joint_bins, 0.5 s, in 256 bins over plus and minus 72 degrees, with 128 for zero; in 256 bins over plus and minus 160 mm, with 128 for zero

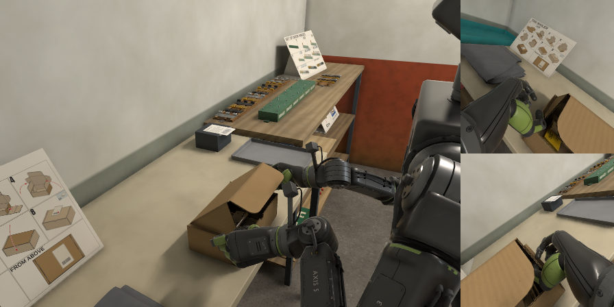R joints 0 19 -38 130 -33 -69 120, 450 -93 99, 70 54 -47, 61 -79 1, 0, tips 20 33 109, 20 50 105, 7 45 63, -10 43 56, -22 41 51. L joints 16 47 -57 139 -26 -82 146, 425 154 110, 72 -51 -48, -58 -82 0, 11, tips 18 -28 107, 17 -65 108, 7 -44 74, -10 -41 65, -22 -40 58. Torso joints 426. Base. Camera 113 716 638, 42 -79 -44, -88 -47 -2

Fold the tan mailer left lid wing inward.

128 128 128 128 128 128 128 0 128 128 128 128 128 128 128 128 128 128 128 128 128 128 128 128 137 132 131 134 132 132 27 128 128 128 128 128 128 128 128 128 128 128 128 129 129 129 128 128 128 128
